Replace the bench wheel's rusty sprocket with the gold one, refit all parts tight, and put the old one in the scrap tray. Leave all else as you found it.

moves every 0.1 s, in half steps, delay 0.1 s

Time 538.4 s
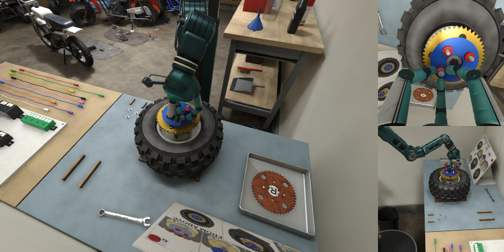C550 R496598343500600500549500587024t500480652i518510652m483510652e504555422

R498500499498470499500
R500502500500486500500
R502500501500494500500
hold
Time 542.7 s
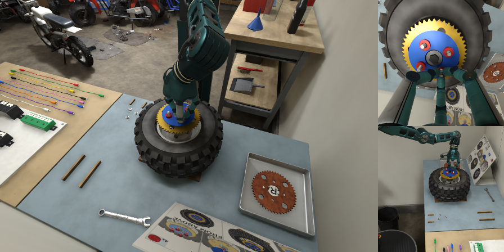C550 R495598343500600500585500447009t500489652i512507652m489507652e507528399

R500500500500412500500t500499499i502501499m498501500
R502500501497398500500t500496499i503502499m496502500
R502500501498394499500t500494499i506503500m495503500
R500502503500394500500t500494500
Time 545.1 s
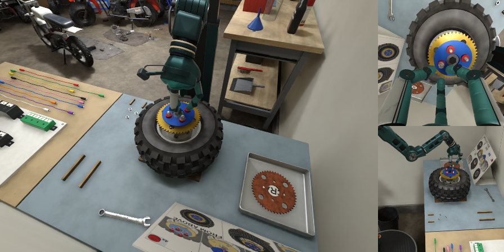C550 R495589343500600500536500593024t500480653i518510652m483510652e503554421

B497500500
B493500500
B494500500
hold
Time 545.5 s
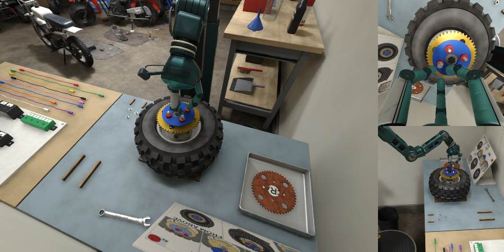C550 R496589344500600500536500593024t500480653i518510652m483510652e503554423

hold
hold
hold
hold
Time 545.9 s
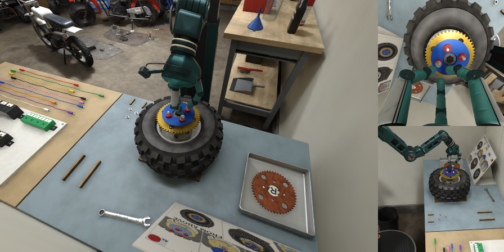C550 R496589345500600500536500593024t500480653i518510652m483510652e503554423

hold
R499498504
R487500510500506500500
R473500516500512500500
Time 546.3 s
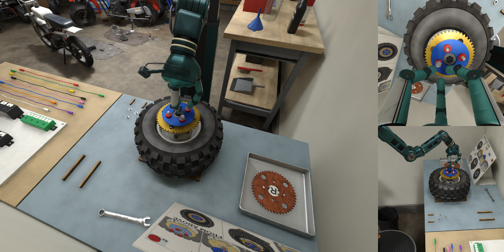C550 R495589345500600500537500593024t500480653i518510652m483510652e503554423

R454502529500518500500
R437500541500526500500
R423498550500532500500
R416498555500534500500
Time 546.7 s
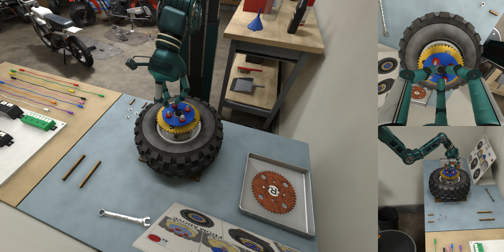C550 R484589352501600499552500586024t500480653i518510652m483510652e500557428

R412500557502534501500
R414500555502536501500
R415502554502536501500
R415502554502534501500
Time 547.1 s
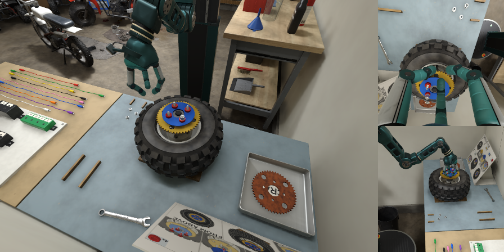C550 R465589365500600499573500569024t500480653i518510652m483510652e494560434

R416502555502534501500
R421504553500536500500
R429510547500536500500
R438516539502534501500
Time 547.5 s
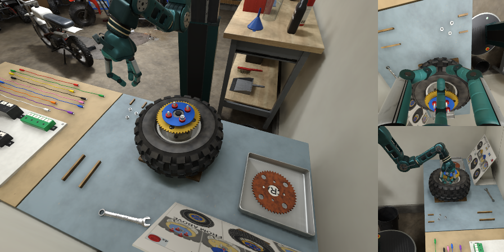C550 R447589377501600499588500547024t500480653i518510652m483510652e488561438

R447524534502534501500
R453534531502532501500
R453554531502518501500
R454574529
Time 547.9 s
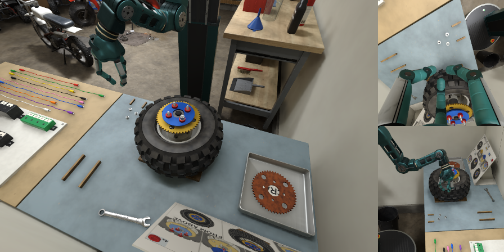C550 R435596384500600500597500524024t500480653i518510652m483510652e484562441

R465590523
R478596513499500502500
R492600506
R499600502
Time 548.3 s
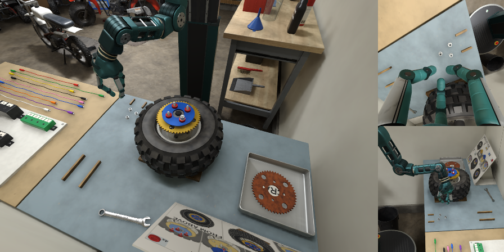C550 R428616389501600500597499523024t500480653i518510652m483510652e483564446

R501592498
R501580498
R501556498
R501532498
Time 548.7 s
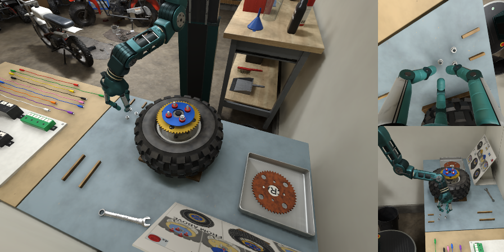C550 R428635389500600500597500523024t500480653i518510652m483510652e483563445

R501516498
R500508500
hold
hold
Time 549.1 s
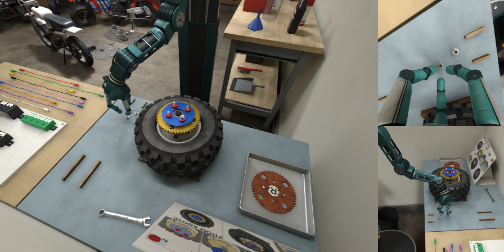C550 R428639389500600500597500524024t500480653i518510652m483510652e482563445

R500500500
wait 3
R500512500500494500500
R500526500500486500500
R500536500500482500500
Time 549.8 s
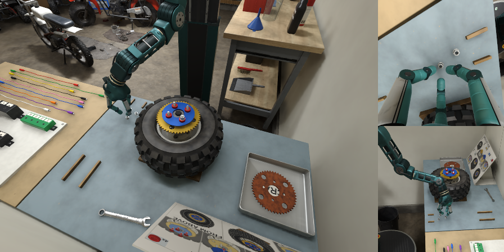C550 R428641389500600500596500527024t500480653i518510652m483510652e482563444

R500536500500482500500
R498528499500488500500
R500520500
R500512500
